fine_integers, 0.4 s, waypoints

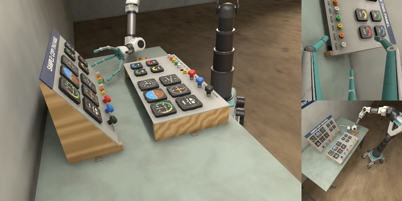R 661 -612 899, 89 -44 -11, -25 -68 69, 169, tips 0 -92 200, 78 45 200, -79 45 201. Base. Camera 1671 77 1392, -79 -32 -53, -33 94 -8
66118,-61170,89906,18780,2863,13962,16870,0,-9189,20031,7778,4480,20044,-7851,4522,20072,0,0,0

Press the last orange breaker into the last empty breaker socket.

64121,-62623,87571,19452,-1328,13117,16342,0,-8847,20043,7486,4386,20030,-7651,4422,19972,-14,8,0
